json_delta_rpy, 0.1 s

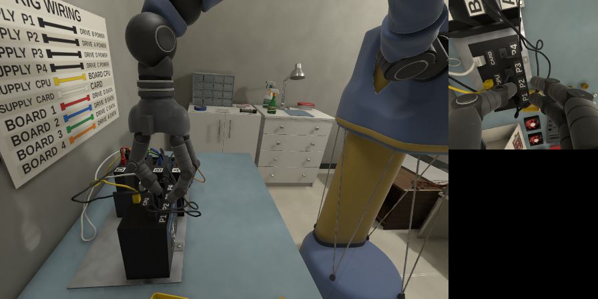R 443 -980 988, 9 5 -99, 22 97 7, 20, tips 0 -22 177, 15 20 178, -15 20 178. Base. Camera 787 -902 1231, -91 9 -41, 7 100 7

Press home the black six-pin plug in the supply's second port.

{"arm": {"position": {"x": -0.2, "y": 0.0, "z": 5.2}, "grip": 0.15}}
